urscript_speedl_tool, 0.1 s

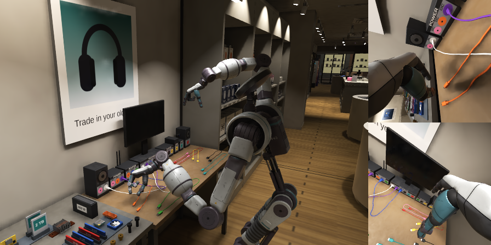R 67 326 1907, 0 100 0, -86 0 51, 85, tips 21 -14 152, 22 129 153, 8 55 93. L -282 753 1360, -20 76 -62, 98 11 -18, 14, tips 21 -34 153, 23 -82 154, 9 -54 93. Base. Camera 835, 0 24 97, 100 -1 0

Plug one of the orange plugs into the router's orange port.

speedl(in_tool([0.000, 0.000, 0.000, 0.00, 0.00, 0.00]), a=5) # right
rq_move(71) # right
set_thumb([0.000, 0.000, 0.000]) # right
set_index([0.000, 0.000, 0.000]) # right
set_middle([0.000, 0.000, 0.000]) # right
speedl(in_tool([0.076, 0.004, 0.063, 0.04, -0.40, 0.02]), a=5) # left
rq_move(253) # left
set_thumb([0.000, 0.000, 0.000]) # left
set_index([0.000, 0.000, 0.000]) # left
set_middle([0.000, 0.000, 0.000]) # left
set_base([0.000, 0.000, 0.00])
